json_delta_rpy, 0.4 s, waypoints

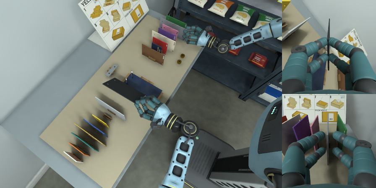R 562 -423 922, 100 -2 -9, -2 -100 1, 13, tips 19 -14 131, 19 15 131, -19 15 131, -19 -15 131. L 533 109 1014, 99 -6 -11, 6 -59 80, 0, tips 19 5 130, 19 -8 131, -19 -8 130, -19 5 130. Base. Camera 386 323 1674, 23 -34 -91, -84 -54 -1

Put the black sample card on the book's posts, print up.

{"right": {"position": {"x": 0.1, "y": -0.2, "z": 0.0}, "thumb": {"thumb_x": 0.0, "thumb_y": -0.1, "thumb_z": 0.0}, "index": {"index_x": 0.0, "index_y": 0.1, "index_z": 0.1}, "middle": {"middle_x": 0.0, "middle_y": 0.2, "middle_z": 0.1}, "ring": {"ring_x": 0.0, "ring_y": -0.2, "ring_z": 0.1}}, "left": {"position": {"x": -18.4, "y": -68.2, "z": -21.1}, "rotation": {"roll": -31.4, "pitch": 2.3, "yaw": 0.7}, "thumb": {"thumb_x": 0.0, "thumb_y": -24.0, "thumb_z": -16.0}, "index": {"index_x": 0.0, "index_y": 37.3, "index_z": -29.2}, "middle": {"middle_x": 0.0, "middle_y": 36.2, "middle_z": -28.7}, "ring": {"ring_x": 0.0, "ring_y": -33.5, "ring_z": -26.6}}, "base": {"forward": 0.1, "left": -0.1, "turn_left": 0.0}}
